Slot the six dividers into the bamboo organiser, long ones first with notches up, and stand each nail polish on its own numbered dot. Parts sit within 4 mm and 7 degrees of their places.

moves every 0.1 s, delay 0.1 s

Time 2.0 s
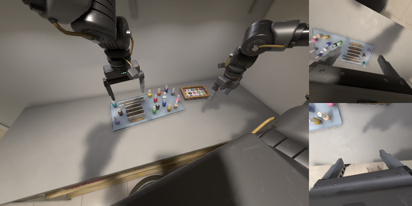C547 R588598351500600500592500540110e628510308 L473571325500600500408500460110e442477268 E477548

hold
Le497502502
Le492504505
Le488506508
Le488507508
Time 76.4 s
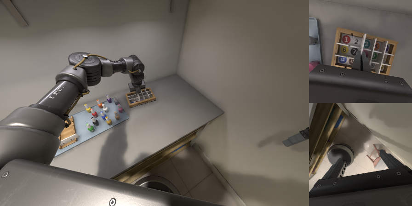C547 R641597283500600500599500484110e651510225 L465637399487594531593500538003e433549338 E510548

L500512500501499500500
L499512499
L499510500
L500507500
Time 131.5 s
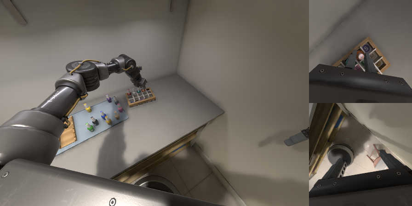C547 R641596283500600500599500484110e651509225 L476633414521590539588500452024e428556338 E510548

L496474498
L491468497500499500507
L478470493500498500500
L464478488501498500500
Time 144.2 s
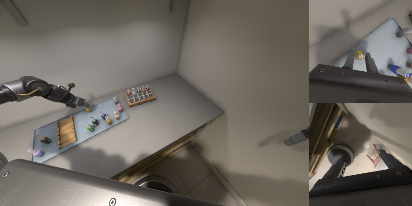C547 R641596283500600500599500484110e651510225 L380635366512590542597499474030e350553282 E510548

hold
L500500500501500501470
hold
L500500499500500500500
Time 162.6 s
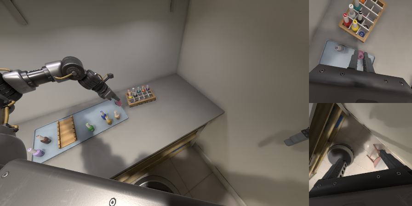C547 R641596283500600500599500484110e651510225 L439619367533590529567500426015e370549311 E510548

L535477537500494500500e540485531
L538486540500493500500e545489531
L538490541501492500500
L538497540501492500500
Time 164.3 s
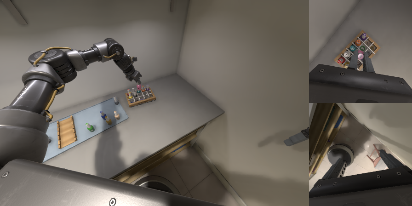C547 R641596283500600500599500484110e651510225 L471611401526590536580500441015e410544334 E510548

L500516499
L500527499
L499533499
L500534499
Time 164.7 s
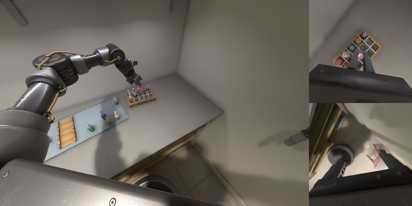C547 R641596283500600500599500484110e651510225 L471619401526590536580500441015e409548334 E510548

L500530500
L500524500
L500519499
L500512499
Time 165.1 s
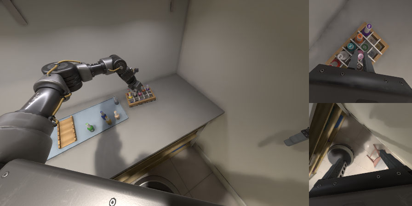C547 R641596283500600500599500484110e651510225 L471631401526590535580500441015e410555334 E510548

L500507500
hold
hold
hold
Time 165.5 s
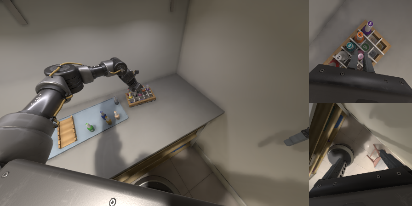C547 R641596283500600500599500484110e651510225 L471633401526590536580500441015e410557334 E510548

L500501500499500500510
L500501500499500500509
hold
hold
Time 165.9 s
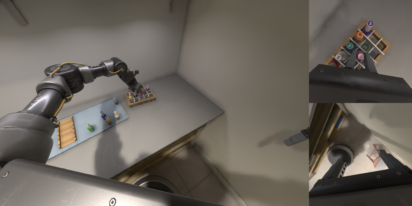C547 R641596283500600500599500484110e651510225 L471633401526590535580500441024e411557334 E510548

L500498500
L500491499
L499483499
L495473495
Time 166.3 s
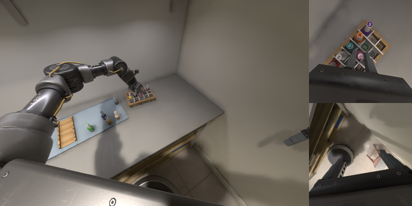C547 R641596283500600500599500484110e651510225 L471631401526590535580500441024e411557334 E510548

L490467490500501500506
L478471478500502500500
L468482467500503500500
L461493461500503500500
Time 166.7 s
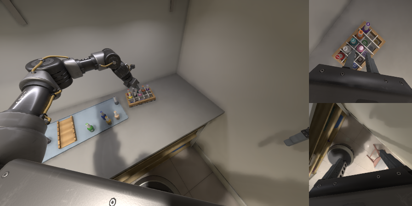C547 R641596283500600500599500484110e651510225 L465620394526590535579500439030e403550332 E510548

L460500461500504500500
L460505460499504500500e452499471
L461506459499504500500
L462505459499504500500
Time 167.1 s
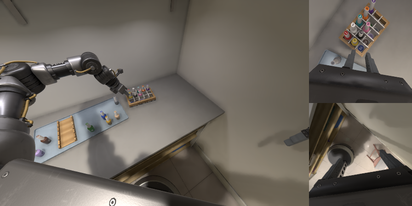C547 R641596283500600500599500484110e651509225 L449619378528590534576501435030e382549321 E510548

L461506459499504500500
L460506459500504499500
L460506459500504499500
L461506460499504500500
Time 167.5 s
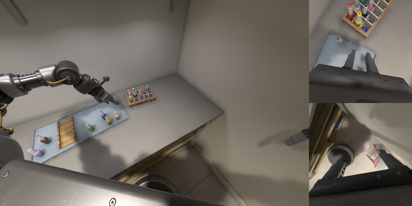C547 R641596283500600500599500484110e651509225 L432622361530590532573500431030e365551305 E510548

L462505460499504500500
L461506460500504500500
L462506460500504500500
L462505460500504500500
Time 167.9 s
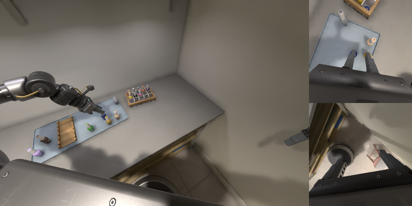C547 R641596283500600500599500484110e651509225 L416624344532590531569500427030e351551285 E510548

L464505463499504500500
L471504470
L479503479499502500500
L488502488500501500500
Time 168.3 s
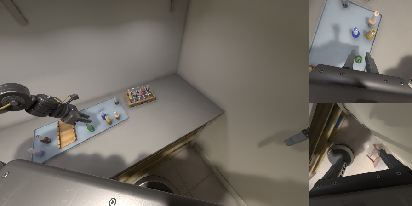C547 R641596283500600500599500484110e651510225 L403626330533590529565500424030e344550264 E510548

L494501495
L498502498
hold
L500502500
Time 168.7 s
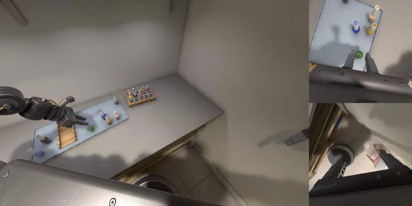C547 R641596283500600500599500484110e651509225 L401626328534590529565500424030e343549259 E510548

hold
hold
hold
L500505499
L499511498
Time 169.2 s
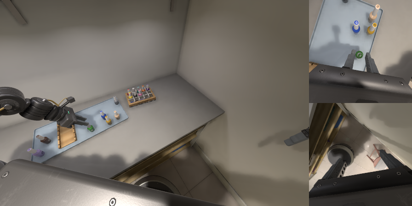C547 R641596283500600500599500484110e651509225 L401627328534590529565500424030e343549259 E510548

L499516498
L500517499
L500513500
L500508500
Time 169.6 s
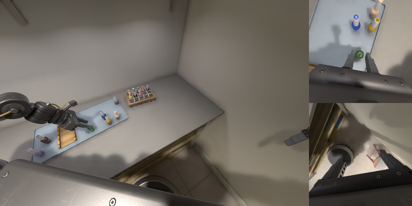C547 R641596283500600500599500484110e651509225 L400633327534590528565500424030e343550260 E510548

hold
L500501500
hold
L500500500500500500470
hold
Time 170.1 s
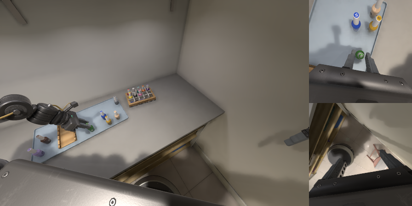C547 R641596283500600500599500484110e651509225 L400635327534590528565500424030e343550260 E510548

hold
hold
hold
hold
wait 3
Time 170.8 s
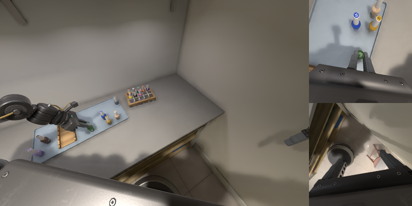C547 R641596283500600500599500484110e651509225 L400635327534590528565500424016e343550260 E510548

hold
L500495500
L500487500
L501473501
L503459502
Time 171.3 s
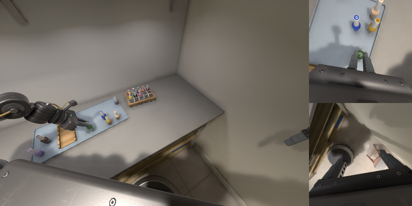C547 R641596283500600500599500484110e651509225 L400631327534590528565500424015e343550260 E510548

L510453509
L520456519500499500500
L530467530499497500500
L537479536499497500500e516497555
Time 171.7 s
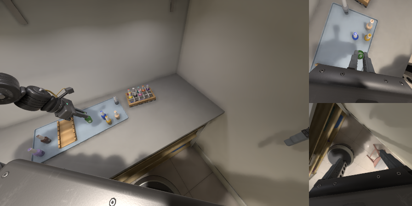C547 R641596283500600500599500484110e651510225 L406613333533590529566500425015e344549263 E510548

Re500498501 L540489539500497500500e521495558
L541494540501496500500e525496556
L541497540501496500500e529498554
L541497539500496500500e533496552
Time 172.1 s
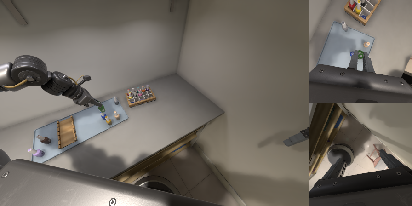C547 R641596283500600500599500484110e651510225 L422609349532590530569500428015e352548286 E510548

L542497540500496500500
L542497540501496500500
L541498539501496500500
L541497539501496500500
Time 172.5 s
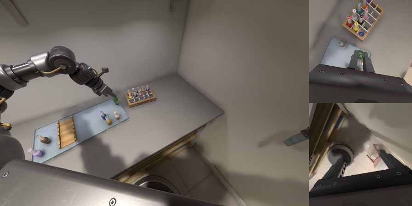C547 R641596283500600500599500484110e651510225 L440608365530590532573500432015e367547307 E510548

L541497539500496500500
L541497540500496500500
L541498541501496500500
L541498540501496500500e551494527
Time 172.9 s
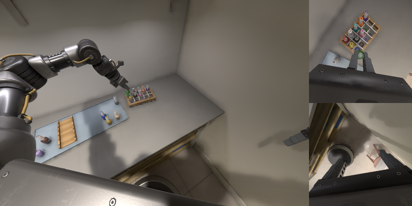C547 R641596283500600500599500484110e651510225 L457607382528590533577499436015e385546323 E510548

L540500539501496500500e553494524
L540502539501497500500
L534506534501497500500
L525508526
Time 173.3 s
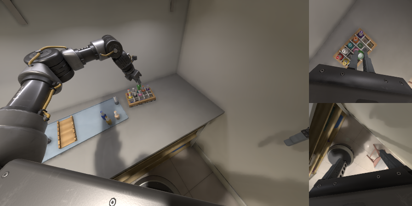C547 R641596283500600500599500484110e651509225 L474607398526590535580500440016e407544333 E510548

L516508517501498500500
L507505509
L502503504
hold
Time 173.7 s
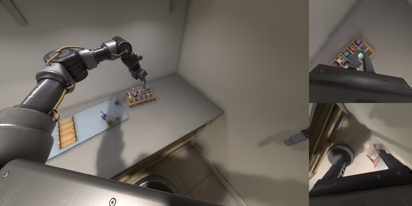C547 R641596283500600500599500484110e651509225 L480610405525590536582500442016e419545336 E510548

L500502500
hold
hold
hold
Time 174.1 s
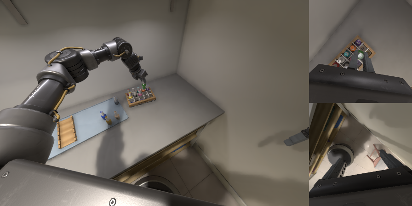C547 R641596283500600500599500484110e651509225 L480611405525590536581500442016e420545337 E510548

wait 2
L500507499
L500516499
L499527499
L499533500
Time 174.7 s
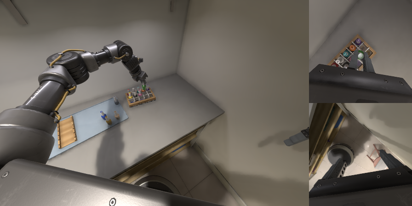C547 R641596283500600500599500484110e651509225 L480615405525590536581500442016e420547337 E510548

L499534499
L500529499
L501523500
L500519500
